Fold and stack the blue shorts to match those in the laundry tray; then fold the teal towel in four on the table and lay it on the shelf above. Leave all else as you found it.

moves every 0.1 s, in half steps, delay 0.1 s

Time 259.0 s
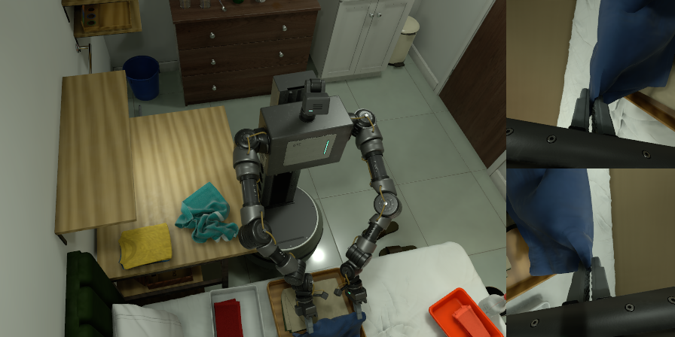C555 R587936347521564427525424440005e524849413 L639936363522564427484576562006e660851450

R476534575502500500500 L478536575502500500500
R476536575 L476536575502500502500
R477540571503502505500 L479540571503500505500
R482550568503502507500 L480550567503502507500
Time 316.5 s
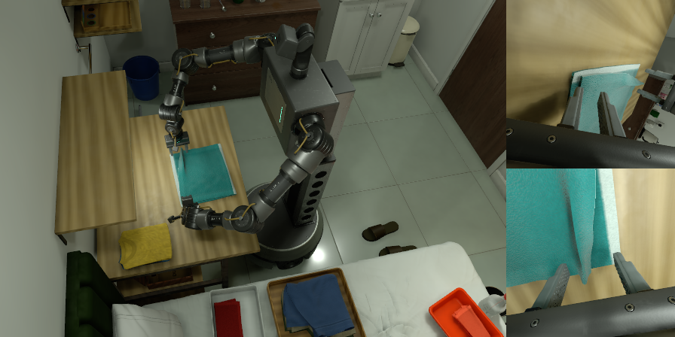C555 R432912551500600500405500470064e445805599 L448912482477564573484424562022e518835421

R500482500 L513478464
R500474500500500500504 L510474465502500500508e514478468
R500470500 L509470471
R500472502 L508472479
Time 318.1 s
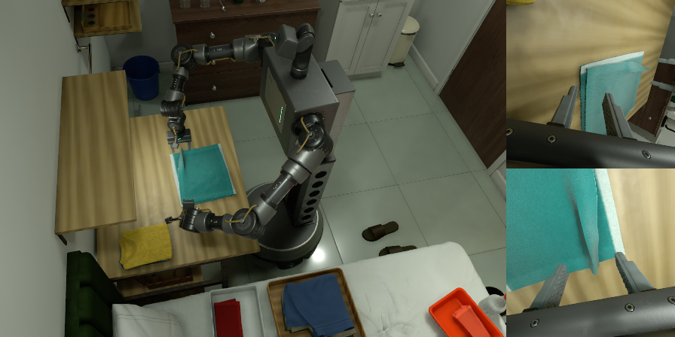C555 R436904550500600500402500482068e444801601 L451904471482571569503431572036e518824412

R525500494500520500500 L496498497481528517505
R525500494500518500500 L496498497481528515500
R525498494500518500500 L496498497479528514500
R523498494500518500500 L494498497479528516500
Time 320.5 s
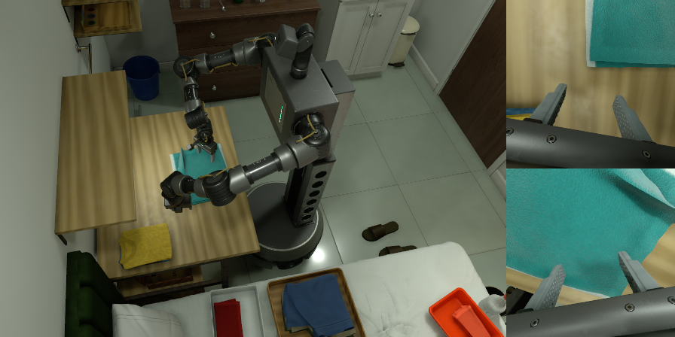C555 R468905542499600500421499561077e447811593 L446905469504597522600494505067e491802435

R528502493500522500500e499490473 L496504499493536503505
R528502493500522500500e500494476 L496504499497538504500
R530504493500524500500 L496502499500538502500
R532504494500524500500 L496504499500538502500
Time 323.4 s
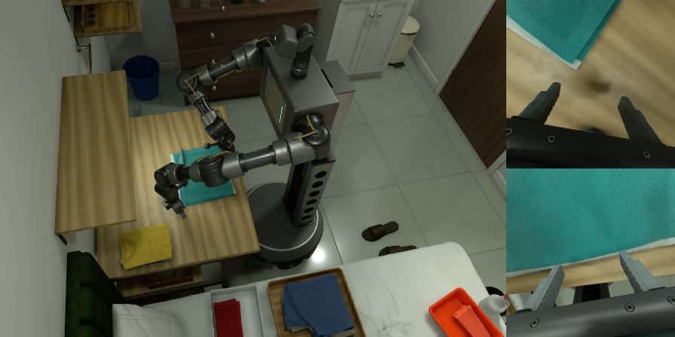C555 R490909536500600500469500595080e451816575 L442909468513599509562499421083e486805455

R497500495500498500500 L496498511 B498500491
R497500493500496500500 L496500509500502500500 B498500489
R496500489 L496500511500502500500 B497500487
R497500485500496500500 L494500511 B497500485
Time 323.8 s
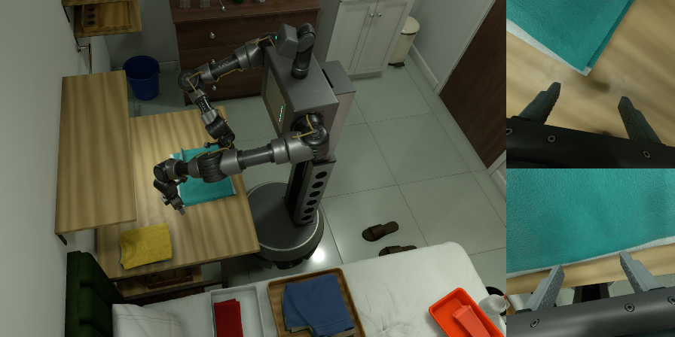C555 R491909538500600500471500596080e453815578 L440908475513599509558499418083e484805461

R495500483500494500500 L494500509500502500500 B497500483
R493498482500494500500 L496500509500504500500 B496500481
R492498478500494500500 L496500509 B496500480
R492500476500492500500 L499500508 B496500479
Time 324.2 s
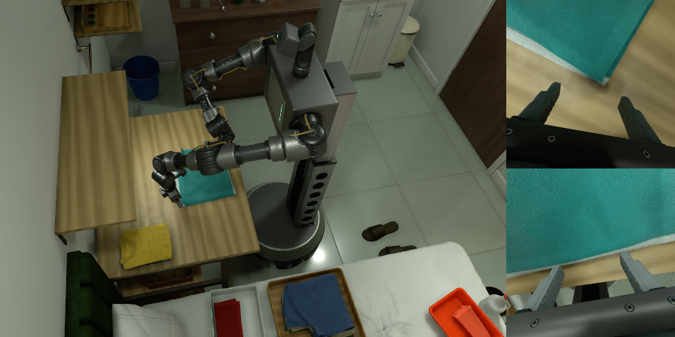C555 R490909539500600500472500596080e456815581 L437908484514599508552499415083e481806467

R492500474500492500500 L499498506 B496500478
R491500472500492500500 L497500504 B495500477
R493500472500492500500 L497500506500502500500 B495500476
R493500472500490500500 B495500476
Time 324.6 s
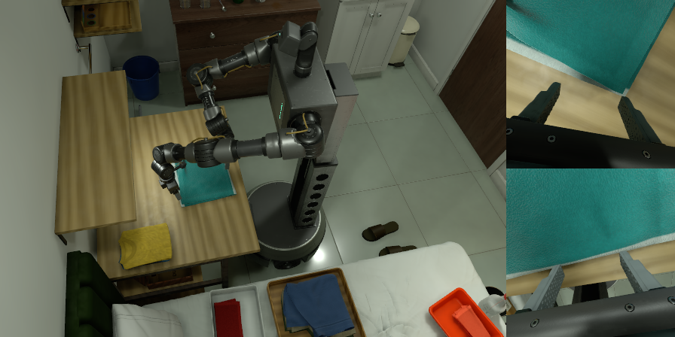C555 R490909539500600500473500596080e461814586 L435908494515599507546499411083e479806476

R491498470500490500500 L499498504 B495500476
R492498468500490500500 B495500477
R492500468500490500500 B495500476
R494500468500490500500 L500500498 B495500477
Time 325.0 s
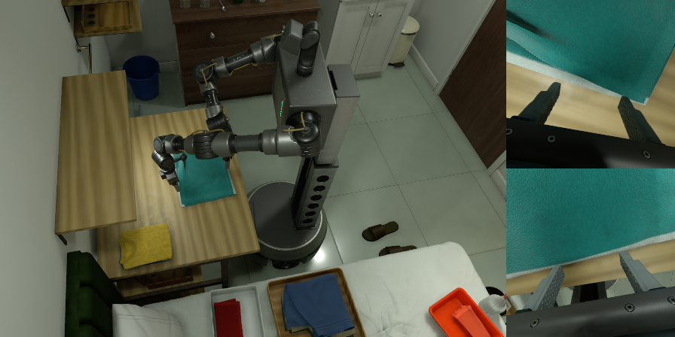C555 R490909540500600501473499596080e469813589 L434908507515599506538499408083e476807486

R493500470500492500500 L500500498 B496500478
R493500470498492500500 L503500496 B496500480
R493500472498490500500 L501500494500498500500 B496500481
R495500473500490500500 L501500492 B496500483
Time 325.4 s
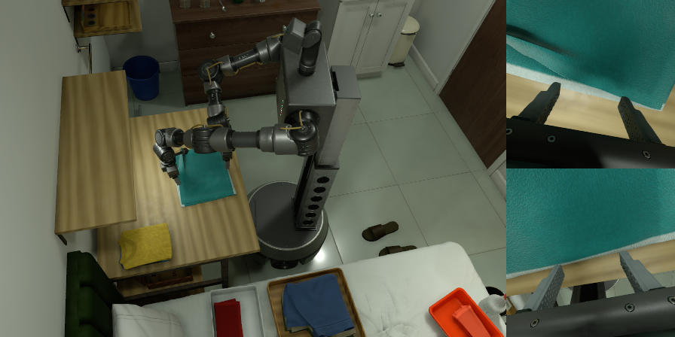C555 R490909539500600500473500596080e473813591 L434908515515599505533499406083e475806491

R497498473500492502500 L501500492 B497500485
R496500477500494502500 L502500490500498502500 B498500487
R496500479500494500500 L502500490 B498500488
R497500483500494500500 L502500490500498500500 B498500491
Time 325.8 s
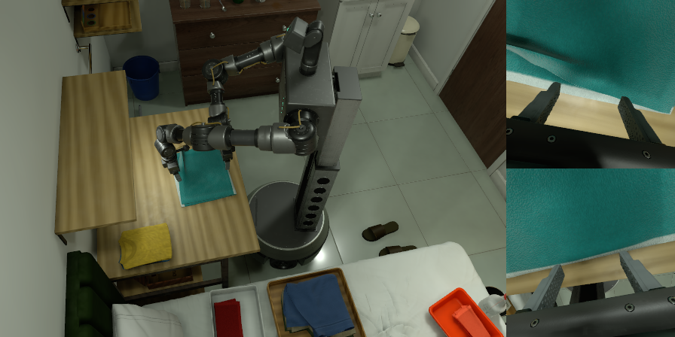C555 R490909538500600500472500596080e477812591 L435908519515599504531499405083e473806493

R499500484500496500500 L502500490 B498500493
R501500486500496500500 L504498489500498500500 B499500496
R502500490 L504498489500498500500
R499500492500498500500 L502500488500498500500
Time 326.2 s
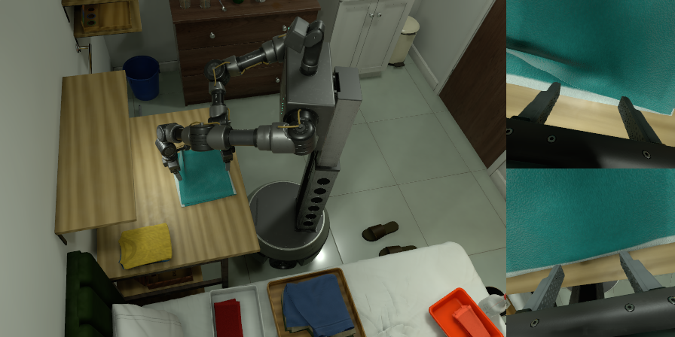C555 R491909537500600500470500595080e480812589 L436908519515599504530499405083e472805492

R499500494500498500500 L500502490
L499500492500498500500
hold
hold
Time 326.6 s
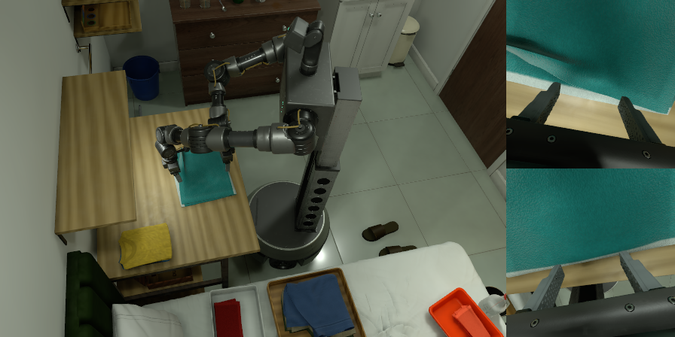C555 R491909536500600500469500595080e480812589 L435908518515599504531499405083e472805490

L502500502
hold
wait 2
R500504500 L500504500
R500510498 L500510500
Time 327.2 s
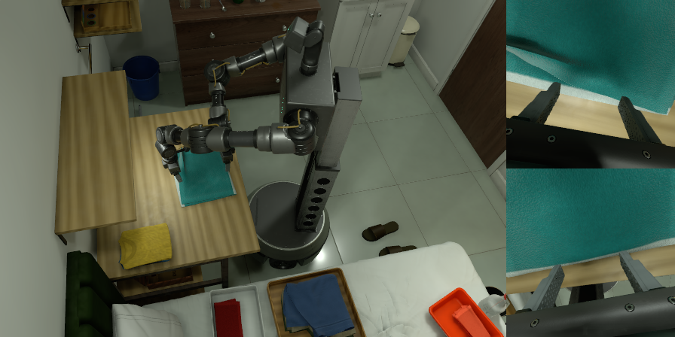C555 R491909536500600500469500595080e480812589 L436908518515599504531499405083e472805490

R500516498 L500518500500502498500
R499520496500502500500 L500524498e512532523
R498522498 L500524500502504498500e514534523
R501522496 L500524500
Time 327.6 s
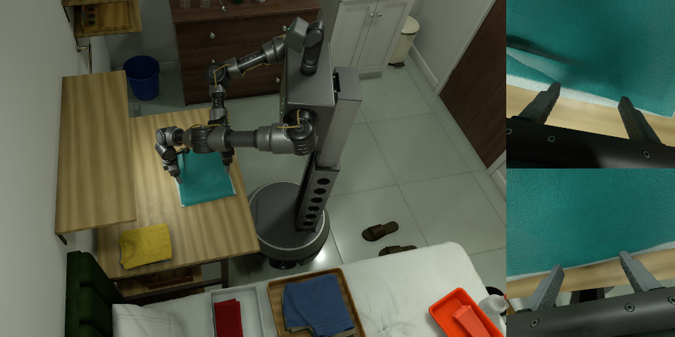C555 R490913535500600500470500595080e481815588 L436913518516599505530500405083e474810494

R500518498 L498518500
R500512498 L500512502500502500500
L500506500
hold
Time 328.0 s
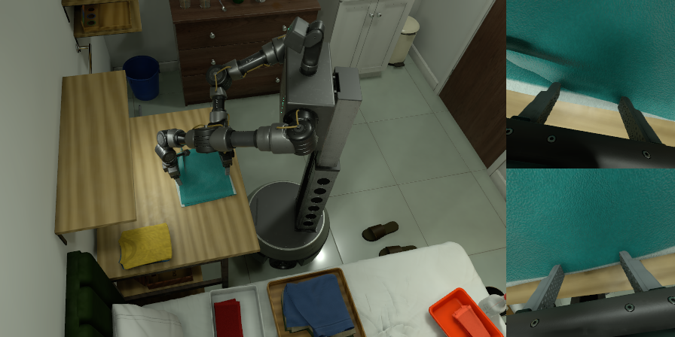C555 R490916535500600500470500595080e482817587 L435916518517598505528500404083e476813497

hold
hold
R500500500 L500498500
hold
R500502500 L500502500
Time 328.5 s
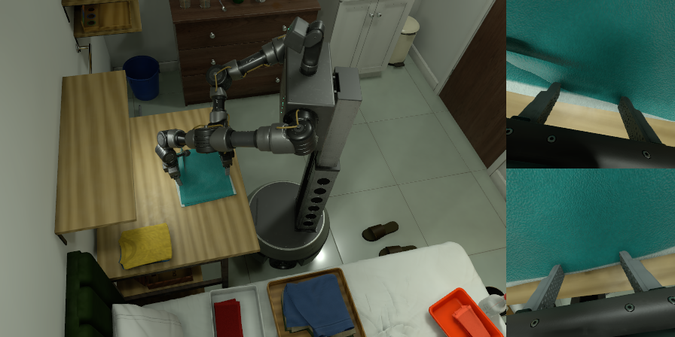C555 R490916535500600500470500595080e482817587 L436916518517599505528500404083e476814497

R500506500 L502506500
R502506500 L502508500
R502506500 L502508502
R500506500 L502508502
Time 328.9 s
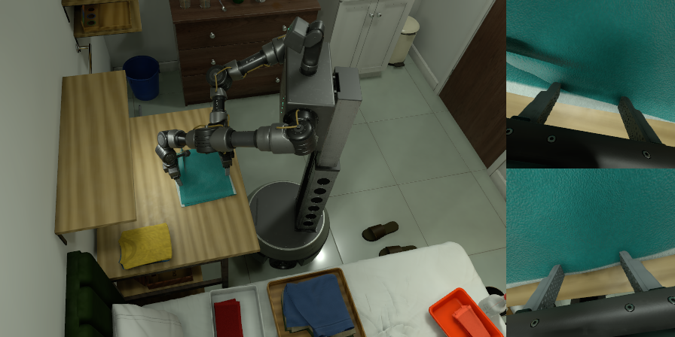C555 R490917535500600500470500595080e483817587 L436917518517598505528500404083e477815498

R500508500 L502508500
R500508500 L502508500
R500506500 L502510500
hold
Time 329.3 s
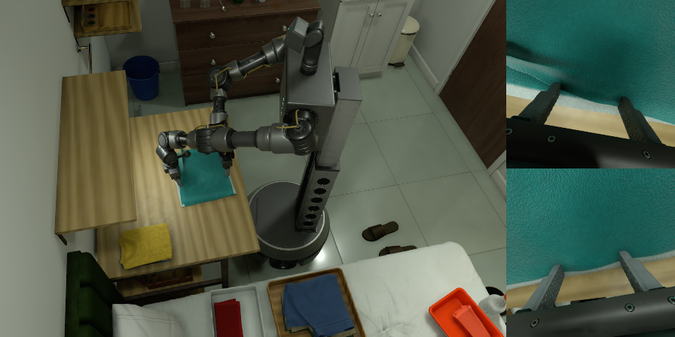C555 R490918535500600500470500595080e483818587 L436918518516599505528500404083e478816499

hold
R500502500
R500504500
L502508500
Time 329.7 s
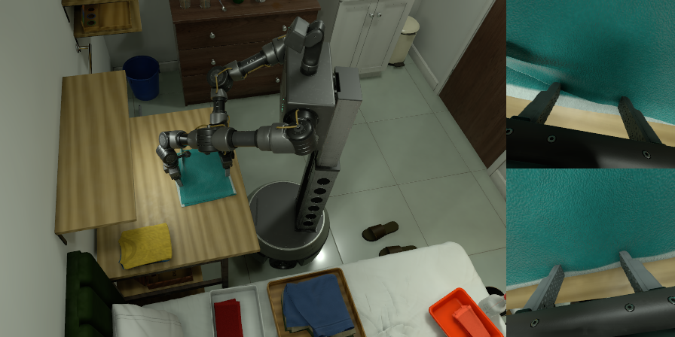C555 R490918535500600500470500595080e483818587 L436919518516599504528499404083e478817499

R500504500
hold
R500504500
R500504500
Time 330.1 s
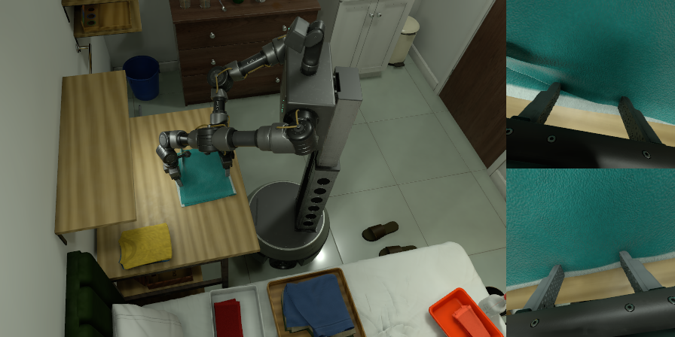C555 R490918535500600500470500595080e483818587 L436919518516599504528499404083e478817500

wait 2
R500504500500500500491 L502506500502500498491
hold
L502508500
R500506502
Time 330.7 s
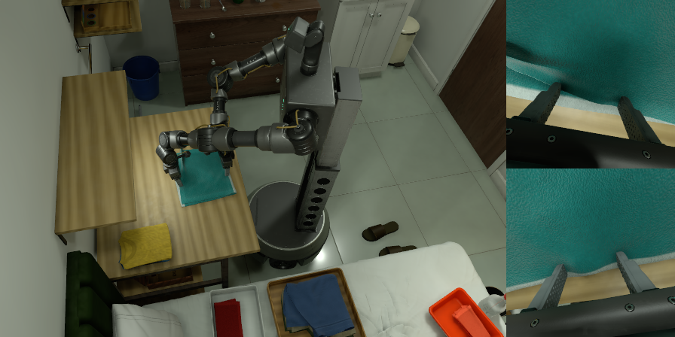C555 R490919535500600500470500595071e483819587 L436919518517598504528499404076e478817500

hold
hold
R500506502500500498491 L502508502502500500491
hold
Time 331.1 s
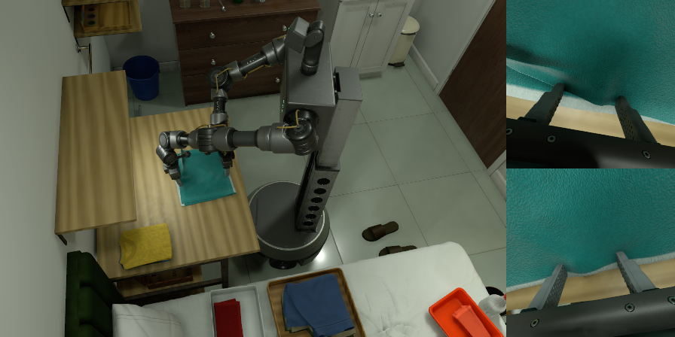C555 R490919535500600500470500595071e483819587 L436919518517598504528499404068e478817500

hold
hold
hold
hold
R500506500500500500491 L500506502502500500491
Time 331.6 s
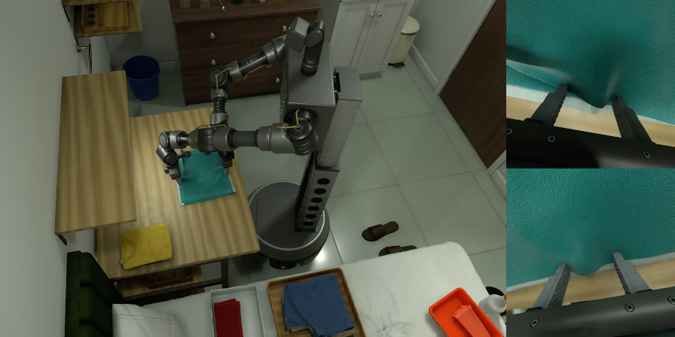C555 R490919535500600500470500595063e483819587 L436919518517599504528499404066e478817500

hold
L500508502
hold
R500506502500500500492 L502508502502500500491
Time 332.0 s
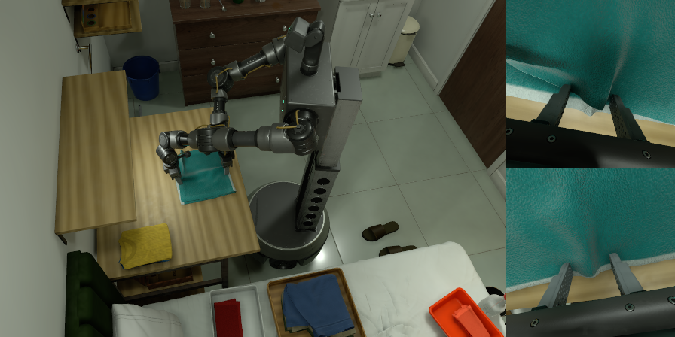C555 R490919535500600500470500595054e483819587 L436919518516599504529500404057e478817500

hold
hold
hold
R500506502500500498492 L500508500500500498491
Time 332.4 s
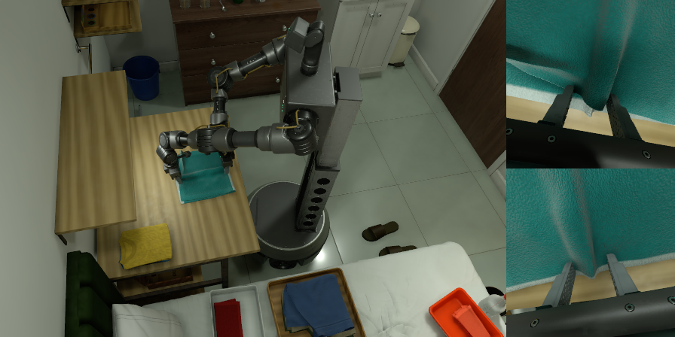C555 R491919535499600500470500595046e483819587 L436919518516599505529500404049e478817499

hold
hold
L500508502502500500500
R498506502500500500491 L500508502502500500491
